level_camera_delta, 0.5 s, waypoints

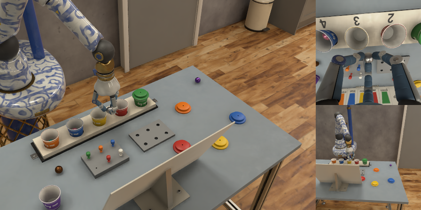R -154 838 922, 2 100 0, 100 -2 5, 20, tips 0 -18 146, 16 9 145, -15 9 145. Base. Camera 949, 2 66 75, 100 -4 0

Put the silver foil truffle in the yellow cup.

R452506515501491501485t500506497i491495496m509495495
